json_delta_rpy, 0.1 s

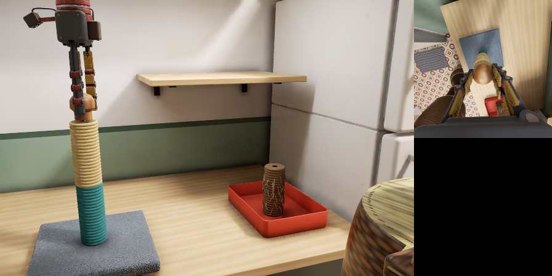R 548 487 346, 0 -1 -100, 97 -25 0, 47. Camera -212 513 445, 90 -36 -24, -38 -93 0

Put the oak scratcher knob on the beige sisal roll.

{"arm": {"rotation": {"roll": -0.1, "pitch": 0.0, "yaw": -2.0}, "grip": 0.44}}
